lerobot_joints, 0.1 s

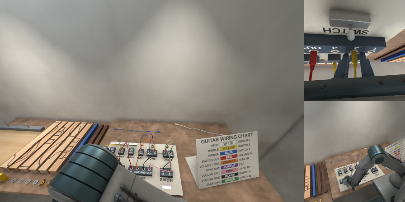R joints -82 45 -8 119 -102 37 159, 330 457 57, 73 18 -66, -25 97 -1, 21. Torso joints 585. Base. Camera 13 155 769, 85 5 -53, 6 -100 0
{"j1.pos": -82.4, "j2.pos": 44.9, "j3.pos": -8.3, "j4.pos": 118.9, "j5.pos": -102.0, "j6.pos": 37.3, "j7.pos": 159.5, "grip.pos": 19, "t1.pos": 585.2, "forward.pos": 0.0, "left.pos": 0.0, "turn_left.pos": 0.0}

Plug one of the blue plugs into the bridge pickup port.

{"j1.pos": -82.5, "j2.pos": 44.4, "j3.pos": -8.1, "j4.pos": 119.1, "j5.pos": -101.4, "j6.pos": 37.3, "j7.pos": 158.9, "grip.pos": 19, "t1.pos": 585.6, "forward.pos": 0.0, "left.pos": 0.0, "turn_left.pos": 0.0}
